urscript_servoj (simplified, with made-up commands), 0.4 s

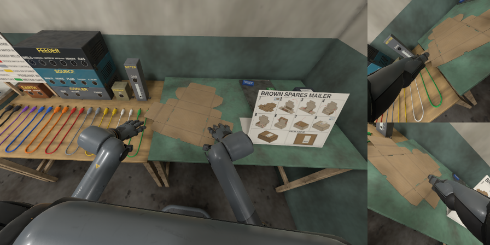R joints -11 10 -36 130 -18 -84 31, 425 -111 914, -1 0 -100, 100 -1 -1, 27, tips 60 102 74, 33 140 100, 6 153 102, -22 144 97. L joints -27 26 -9 143 9 -75 20, 391 273 923, 0 0 -100, -100 1 0, 28, tips 59 -103 74, 33 -143 97, 6 -153 102, -22 -144 97. Torso joints 715. Base. Camera 122 9 1462, 60 7 -80, 12 -99 0
right: servoj([-0.1998, 0.1683, -0.6242, 2.2681, -0.3152, -1.4733, 0.5410])
right: rq_move(182)
right: set_thumb([0.060, 0.102, 0.074])
right: set_index([0.033, 0.140, 0.100])
right: set_middle([0.006, 0.153, 0.102])
right: set_ring([-0.022, 0.144, 0.097])
left: servoj([-0.4647, 0.4466, -0.1630, 2.4907, 0.1560, -1.3095, 0.3420])
left: rq_move(180)
left: set_thumb([0.059, -0.103, 0.074])
left: set_index([0.033, -0.143, 0.097])
left: set_middle([0.006, -0.153, 0.102])
left: set_ring([-0.022, -0.144, 0.097])
set_torso([0.715])
set_base([0.000, 0.000, 0.0000])

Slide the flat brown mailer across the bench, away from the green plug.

right: servoj([0.0966, 0.2363, -0.5122, 2.0825, -0.0439, -1.6446, 0.6611])
right: rq_move(183)
right: set_thumb([0.058, 0.103, 0.074])
right: set_index([0.033, 0.143, 0.097])
right: set_middle([0.006, 0.153, 0.101])
left: servoj([-0.1420, 0.4620, -0.1920, 2.1987, 0.2486, -1.2946, 0.3109])
left: set_thumb([0.058, -0.103, 0.074])
left: set_index([0.033, -0.142, 0.096])
set_base([0.000, 0.000, -0.0003])
